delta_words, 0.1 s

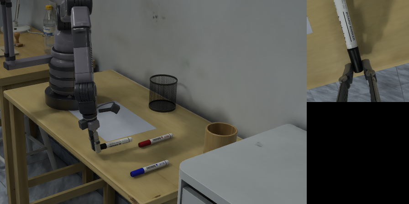R -153 779 1449, 14 98 11, 56 1 -83, 17. Camera 820, 2 39 92, 100 -4 0

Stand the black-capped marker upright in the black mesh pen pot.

R right 17 up 40 away 35 tipaway 7 cw 9 tipleft 6 close 17
